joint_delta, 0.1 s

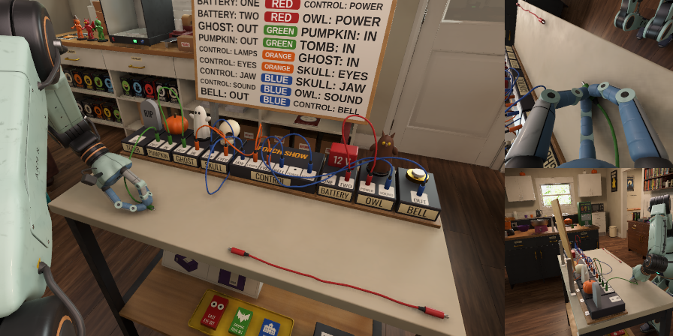R joints -44 46 85 -36 84 -22, 371 220 14, -3 -74 -68, 5 67 -74, 2, tips 0 -7 142, 10 1 143, -11 1 143. Torso joints 201. Base. Camera -41 -224 491, 77 30 -56, 36 -93 0

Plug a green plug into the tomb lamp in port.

R501502501500498500498t500510495i481493488m519494489 B500500500
